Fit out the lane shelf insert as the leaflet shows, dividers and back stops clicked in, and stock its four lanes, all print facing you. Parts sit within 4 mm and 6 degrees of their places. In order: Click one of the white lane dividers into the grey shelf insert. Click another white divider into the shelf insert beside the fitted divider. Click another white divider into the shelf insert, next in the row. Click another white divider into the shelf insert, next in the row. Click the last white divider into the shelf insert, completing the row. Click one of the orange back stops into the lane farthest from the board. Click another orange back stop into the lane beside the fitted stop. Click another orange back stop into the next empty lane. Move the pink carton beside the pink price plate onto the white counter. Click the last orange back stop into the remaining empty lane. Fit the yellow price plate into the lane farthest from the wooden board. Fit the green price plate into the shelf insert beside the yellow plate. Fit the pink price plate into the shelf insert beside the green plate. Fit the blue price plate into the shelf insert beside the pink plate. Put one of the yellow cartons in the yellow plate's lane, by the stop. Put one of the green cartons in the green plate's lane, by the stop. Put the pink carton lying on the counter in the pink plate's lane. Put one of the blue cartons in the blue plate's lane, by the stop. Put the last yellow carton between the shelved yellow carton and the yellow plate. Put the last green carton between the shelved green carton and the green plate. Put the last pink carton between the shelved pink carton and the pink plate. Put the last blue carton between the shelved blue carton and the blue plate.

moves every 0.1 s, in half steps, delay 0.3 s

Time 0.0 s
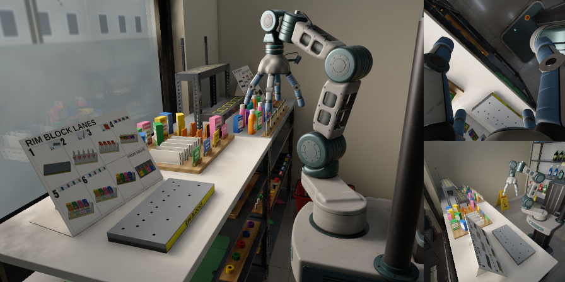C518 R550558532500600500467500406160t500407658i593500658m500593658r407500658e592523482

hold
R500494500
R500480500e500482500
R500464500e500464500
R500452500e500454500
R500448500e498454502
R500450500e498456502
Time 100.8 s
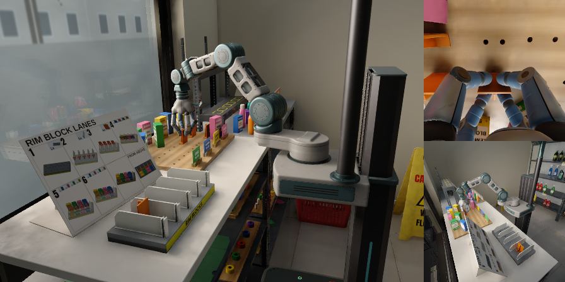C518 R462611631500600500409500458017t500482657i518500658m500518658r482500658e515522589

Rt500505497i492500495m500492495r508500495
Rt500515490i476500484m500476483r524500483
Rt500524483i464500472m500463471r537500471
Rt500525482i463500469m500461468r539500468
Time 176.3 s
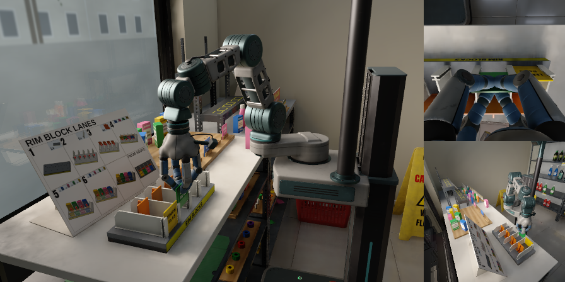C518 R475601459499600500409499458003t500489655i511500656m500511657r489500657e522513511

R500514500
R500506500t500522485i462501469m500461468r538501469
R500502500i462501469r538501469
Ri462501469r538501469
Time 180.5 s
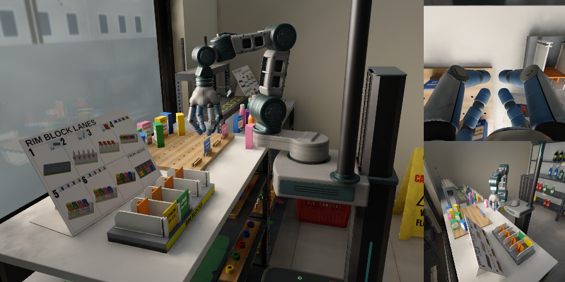C518 R491583541499600499409499458026t500478658i523500658m500523657r477500657e560506564

R520500608502500498500
R520502608
R518504606
R518504606
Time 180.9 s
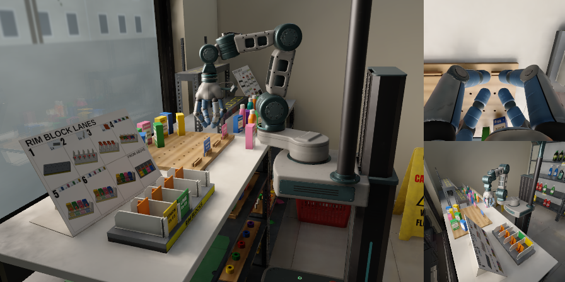C518 R495583564499600499409499458026t500478658i523500658m500523657r477500657e567506568

R520506608
R520506608
R520506606
R520508606
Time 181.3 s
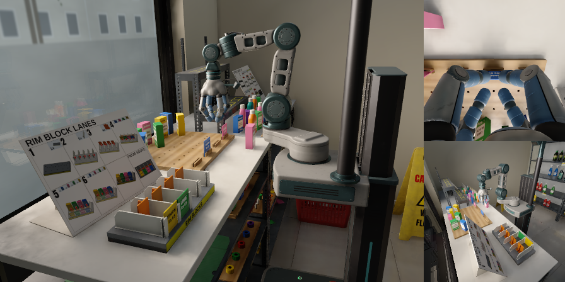C518 R500584590500600499409500458026t500478658i523500658m500523657r477500657e568505571

R520512606
R520514606
R518520606
R516526604
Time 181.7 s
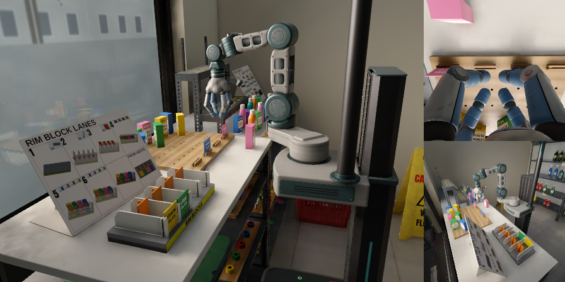C518 R503585610500600499409500458026t500478658i523500658m500523657r477500657e565505577

R515536592
R513546574
R508548547
R502544522
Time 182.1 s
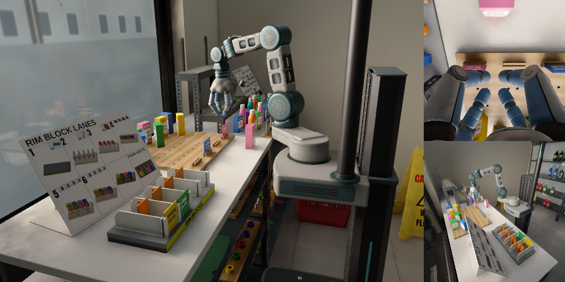C518 R508589635500600499409500458026t500478658i523500658m500523657r477500657e560507588

R497530506
hold
R498502498
hold
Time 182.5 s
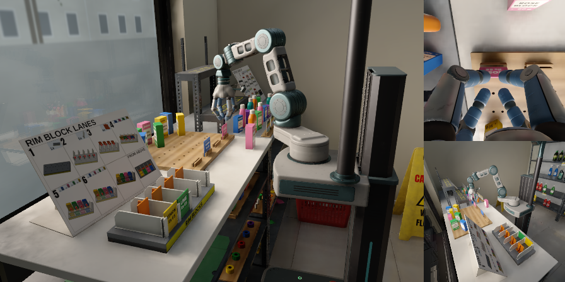C518 R510598646500600499409500458026t500478658i523500658m500523657r477500657e556510597

hold
hold
hold
R500510500
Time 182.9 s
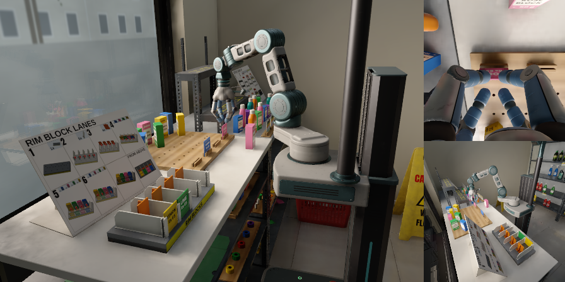C518 R510600647500600500409500458026t500478658i523500658m500523657r477500657e556510597

R502522500500498500500
R502534502
R500540502
R500536500
R500526500
